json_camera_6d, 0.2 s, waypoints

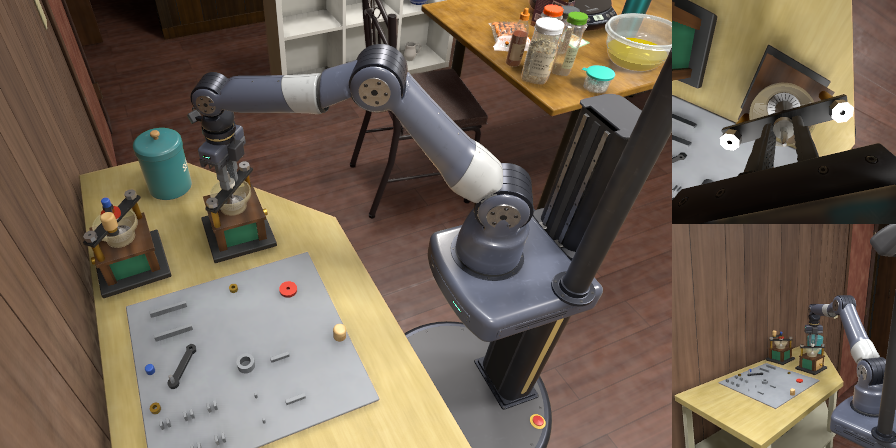R -245 -100 1222, 0 70 71, 40 -65 64, 24. Base. Camera 977, -1 -70 -71
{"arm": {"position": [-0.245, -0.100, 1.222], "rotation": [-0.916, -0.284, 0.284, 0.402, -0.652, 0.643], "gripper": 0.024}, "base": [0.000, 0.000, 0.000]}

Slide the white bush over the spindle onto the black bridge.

{"arm": {"position": [-0.245, -0.098, 1.225], "rotation": [-0.917, -0.284, 0.281, 0.399, -0.652, 0.644], "gripper": 0.000}, "base": [0.000, 0.000, 0.000]}
